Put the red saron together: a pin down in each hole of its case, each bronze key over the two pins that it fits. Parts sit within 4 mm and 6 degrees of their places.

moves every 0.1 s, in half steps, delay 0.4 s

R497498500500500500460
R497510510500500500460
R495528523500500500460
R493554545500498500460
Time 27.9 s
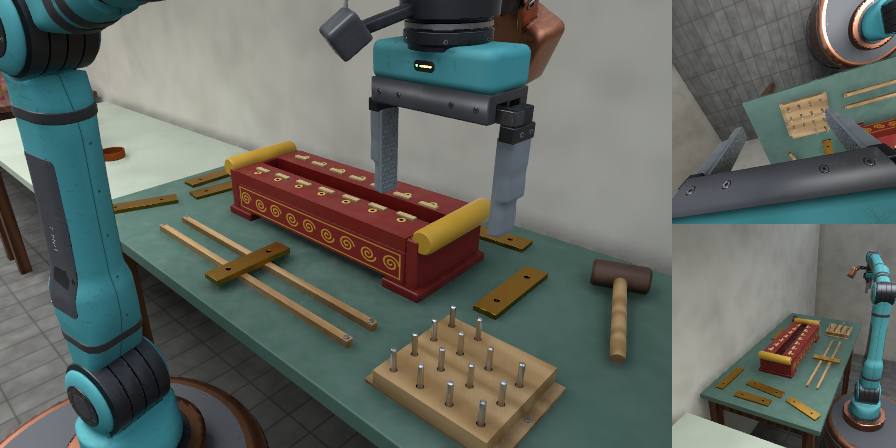C526 R523544354500600500435500576110

R489580564500498500460
R487600578500496500475
R485612589
R485618592502494499500
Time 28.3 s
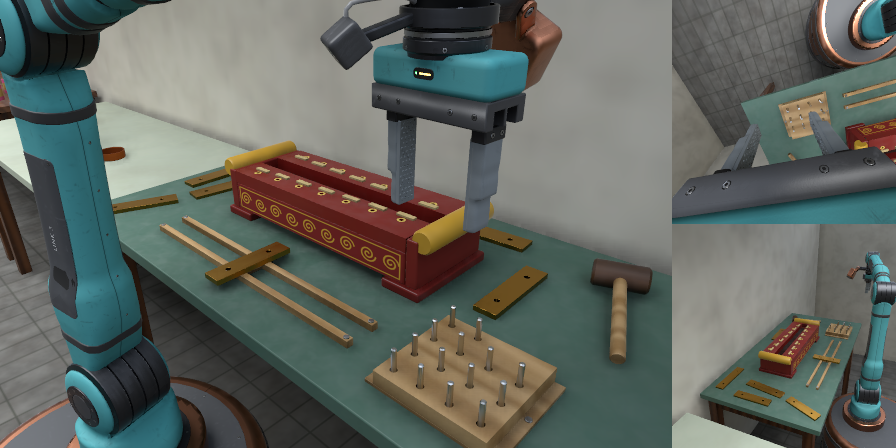C526 R523547356500600500435500576058

R486618594
R486620594502494499500
R485618592
R487618588502496499500
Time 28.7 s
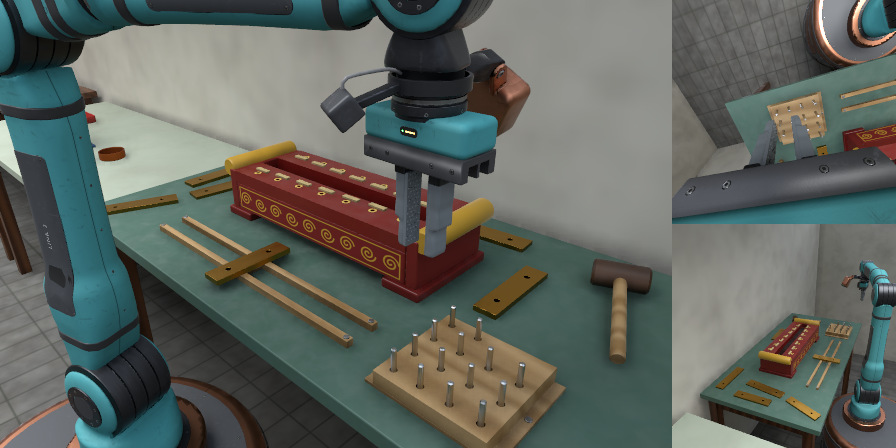C526 R522559365499600500434500575022

R486612581500496497500
R489600567
R490584551
R494562533500498500500
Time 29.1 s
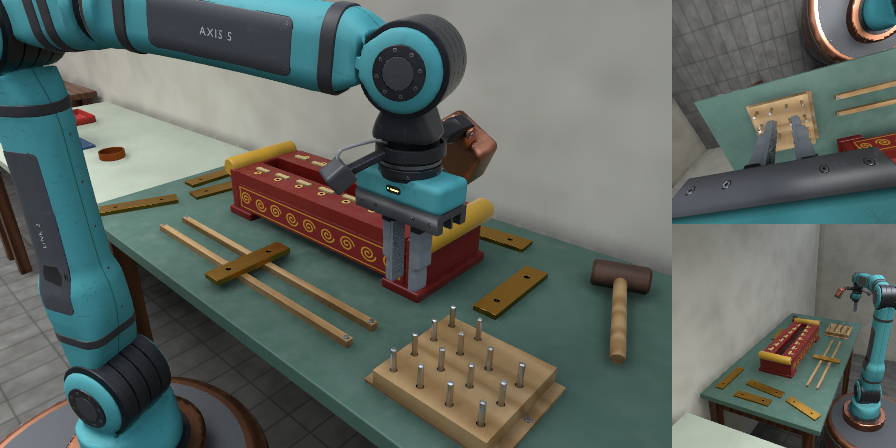C526 R520580381499600500432500573022

R496542518
R496524508
hold
hold
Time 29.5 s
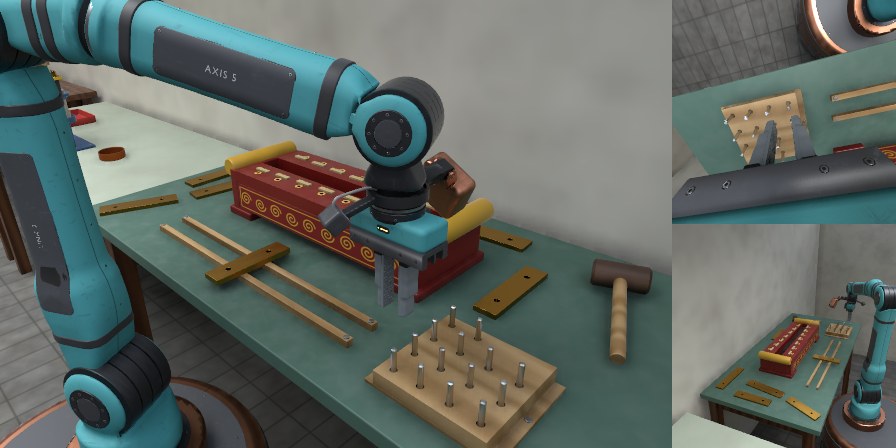C526 R518596391500600500431500572022

hold
hold
hold
hold
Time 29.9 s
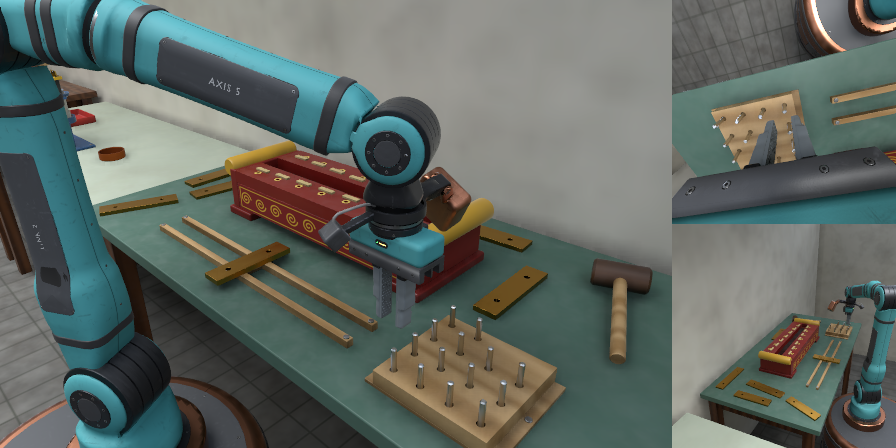C526 R518600393500600500431500572022

R497494500
hold
hold
hold
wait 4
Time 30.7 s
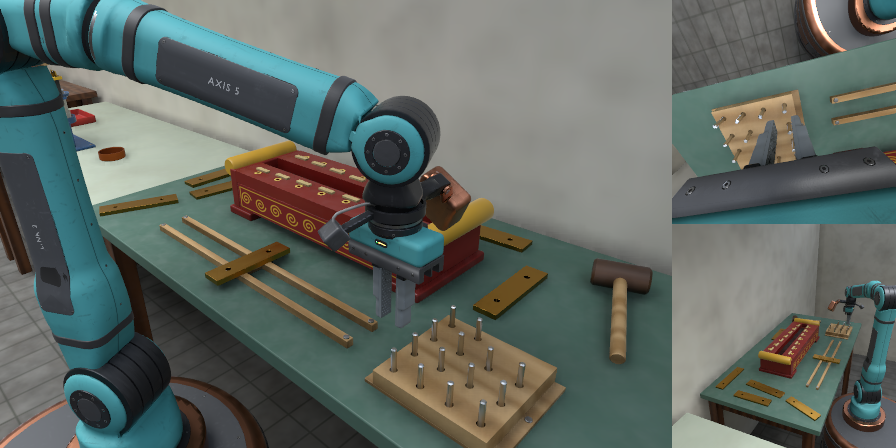C526 R518600393500600500431500572022

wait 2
R497520502
R498544504
R500566503
R500574503
R498568501
R498556501
R497544500
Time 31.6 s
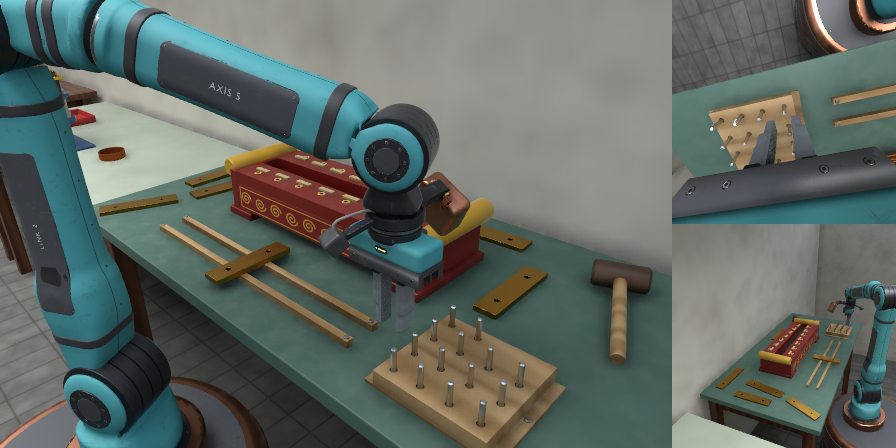C526 R518603393500600500431500572022

R497536500
R497524500
hold
R498504501
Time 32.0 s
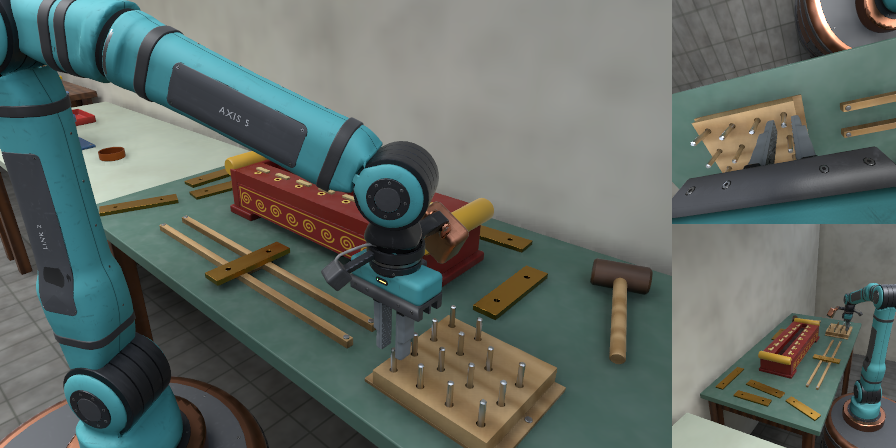C526 R518613393500600500431500572022

hold
hold
hold
R497498500502500499478
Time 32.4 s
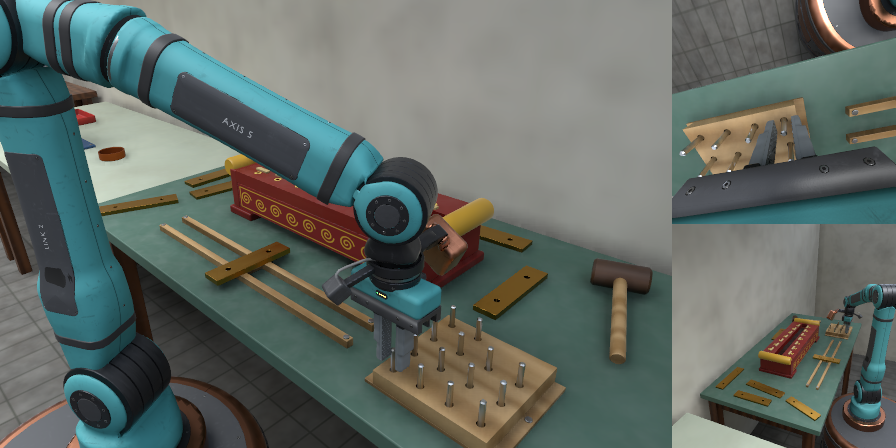C526 R518618393500600500431500572022

hold
hold
hold
R498494501
R498474501
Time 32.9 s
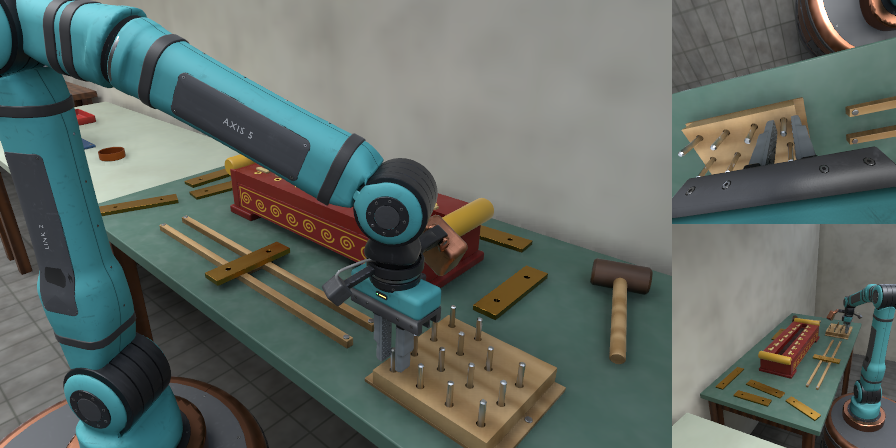C526 R518618393500600500431500572014

R498450501
R497416502
R495390506
R491370521
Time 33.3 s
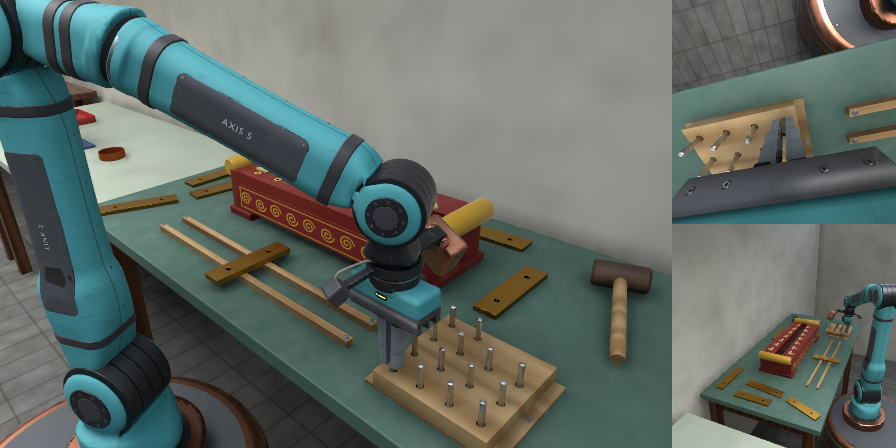C526 R518618393500600500431500572007

R489360540
R483366566
R476376591
R471398614
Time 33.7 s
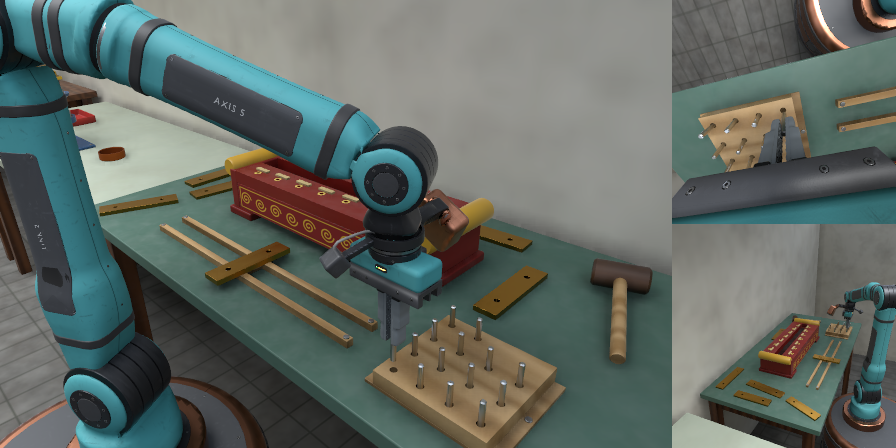C526 R518606394500600500431500572007

R466416632
R465438643
R464456649
R463472654
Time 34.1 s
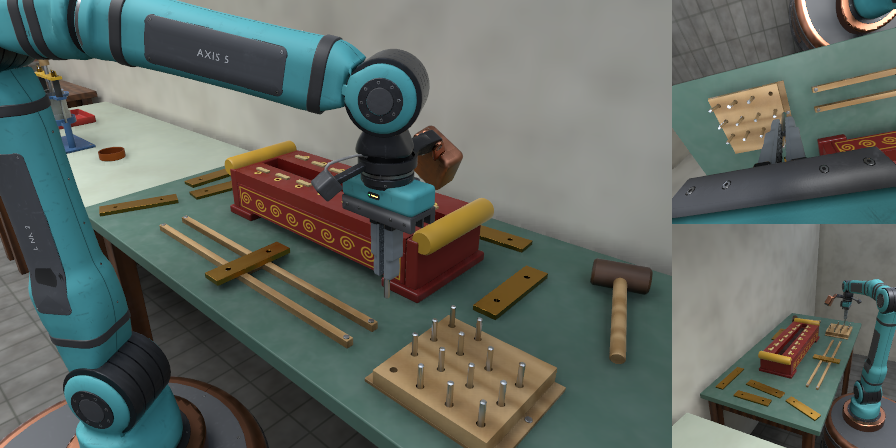C526 R516587404500600500431500572007

R461482655
R462490657
R462494657
R462498657
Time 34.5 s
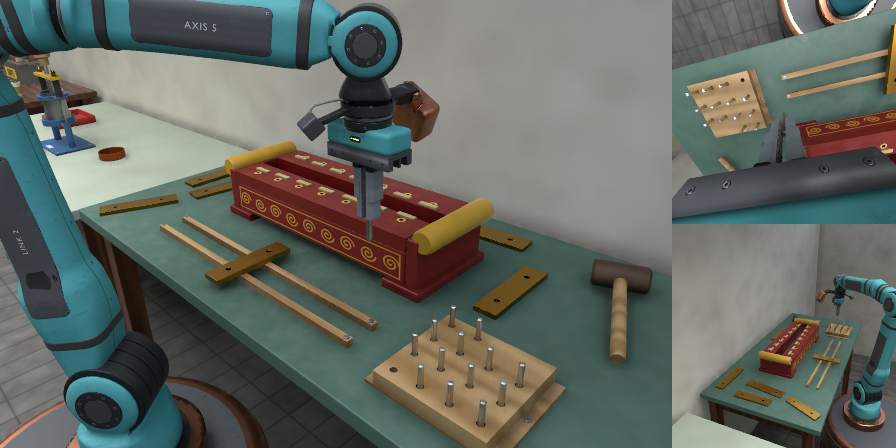C526 R511577425500600499431501572007

R463500659
R463500659
R463500659
R463500659
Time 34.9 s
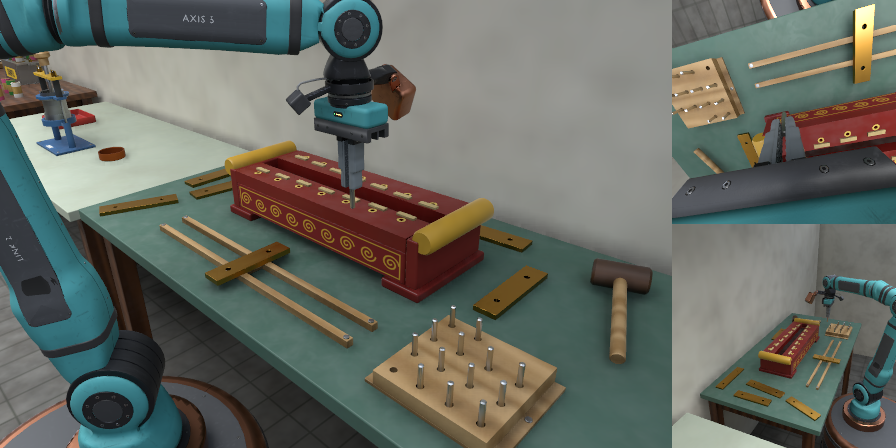C526 R506575448500600499431501572007

R463500659
R462500660
R462500660
R462502660
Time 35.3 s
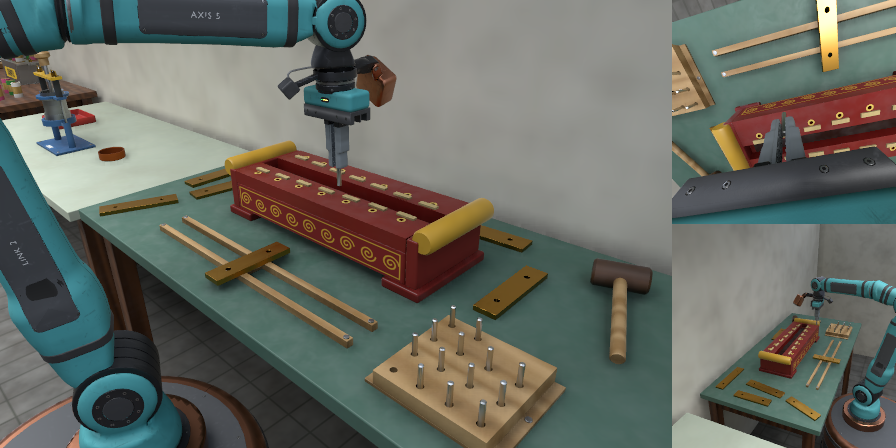C526 R501575472501600499431501572007

R463500659
R463502659
R463500659
R463502654
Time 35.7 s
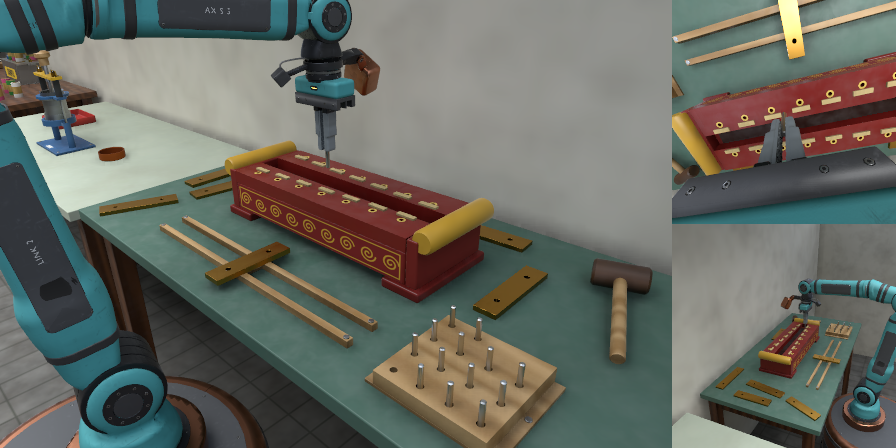C526 R496575493501600499430501572007

R464502646
R469502625
R475502603
R483502576
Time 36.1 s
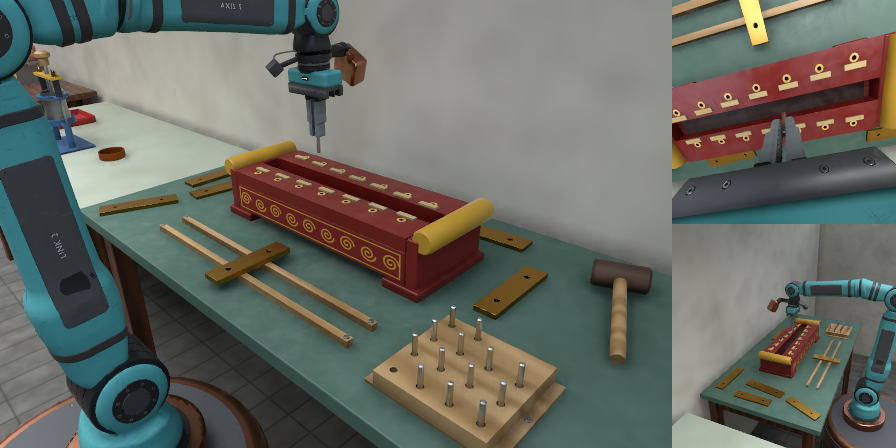C526 R490575520501600500431501572007

R487502554
R492502530
hold
hold
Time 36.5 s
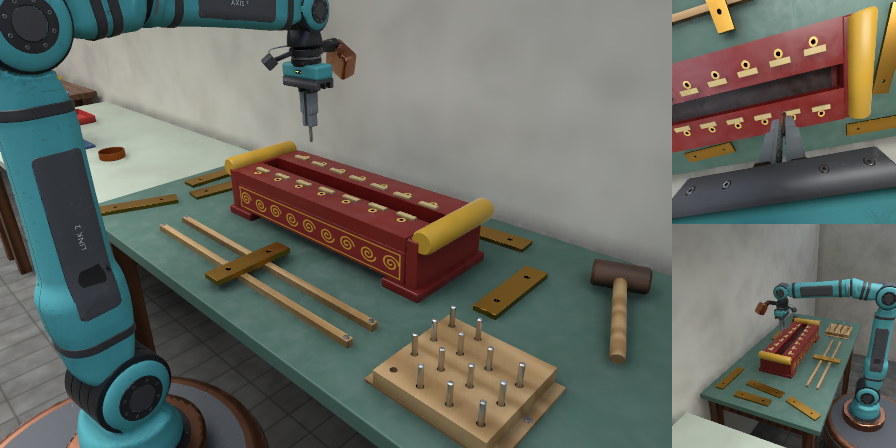C526 R486575539501600500431500572007

hold
hold
hold
hold
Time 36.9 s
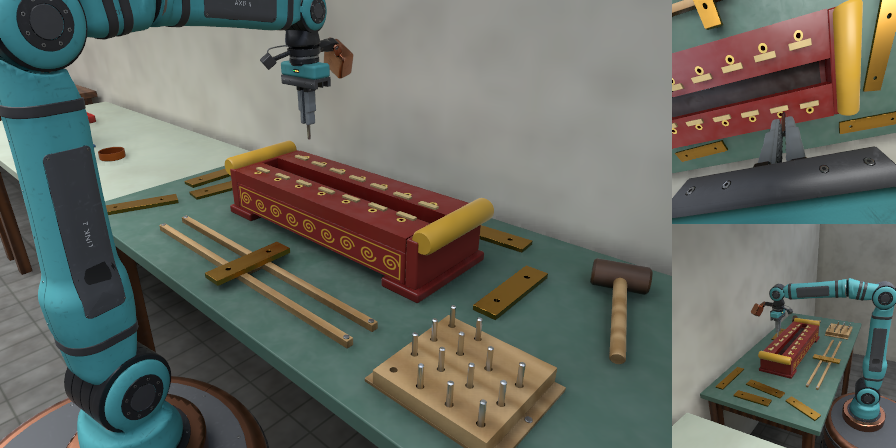C526 R484576544500600500431500572007

R500498497
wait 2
R497506517
R491518536500498500500
R485532562
R480542576
R481546570500500500500
R485546555
R490540531
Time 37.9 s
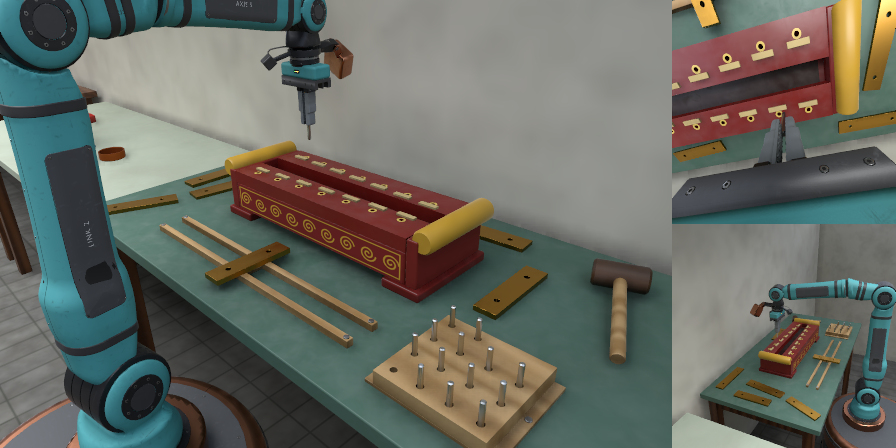C526 R484577546500600500430500572007

R496534515
R498520504
hold
R499502498
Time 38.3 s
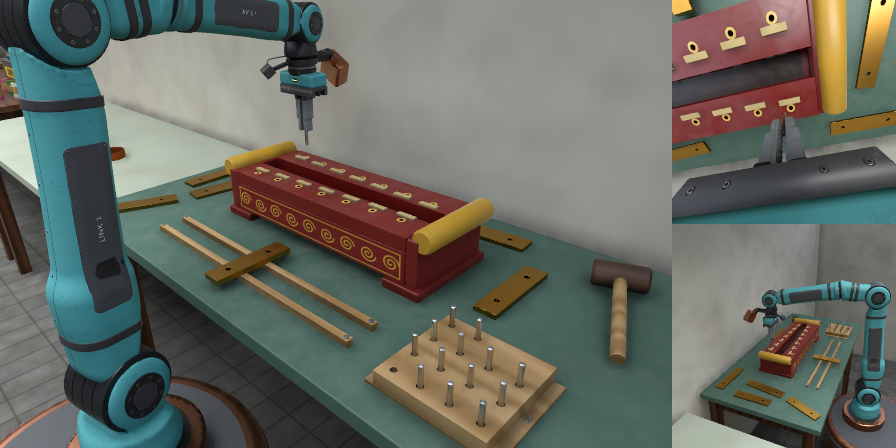C526 R482584557500600500430500571007

hold
hold
hold
hold
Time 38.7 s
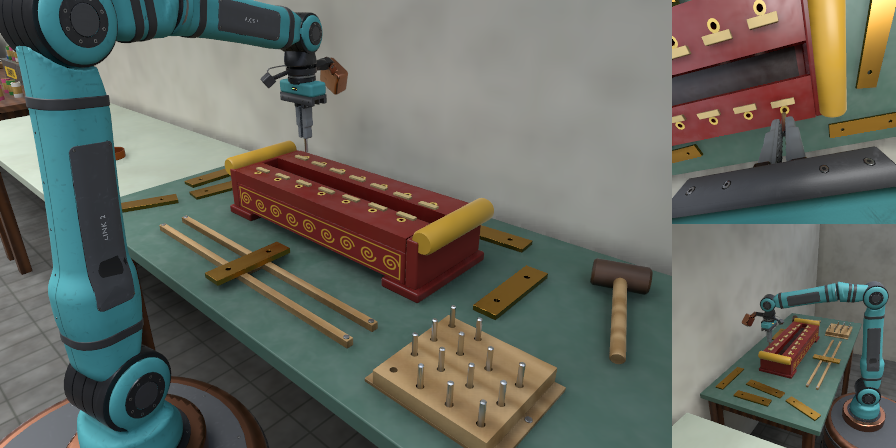C526 R481588559500600500430500572007

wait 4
R499506498
R498514497
R498522497
R498526497
R499528498
R499528498
